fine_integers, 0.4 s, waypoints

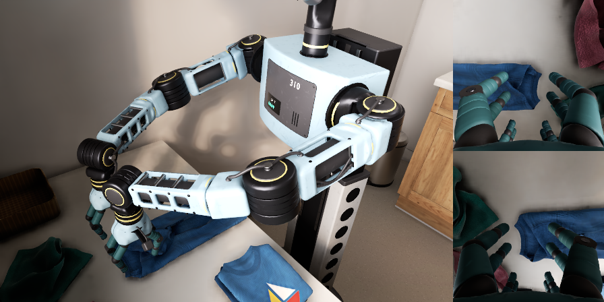R 581 -68 83, -1 5 -100, -99 -16 0, 59, tips 18 -37 131, 19 38 131, -19 38 131, -19 -38 131. L 557 52 85, 0 -5 -100, 98 19 0, 62, tips 18 39 131, 19 -39 131, -19 -39 131, -19 39 131. Base. Camera 629 626 759, -40 -73 -56, -89 46 3
58095,-6822,8346,-23674,20151,646,5909,1848,-3727,13090,1857,3802,13131,-1857,3801,13090,-1857,-3757,13071,55689,5230,8474,19821,23911,-547,6214,1845,3916,13092,1857,-3918,13119,-1857,-3873,13116,-1857,3921,13141,0,0,0

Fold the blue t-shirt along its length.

58368,-6456,5457,-22723,21293,486,4213,1848,-3122,13091,1857,3017,13131,-1857,3064,13091,-1857,-3021,13073,55762,4825,5591,18534,24943,-417,6013,1845,3820,13093,1857,-3853,13122,-1857,-3808,13119,-1857,3781,13143,0,9,-5
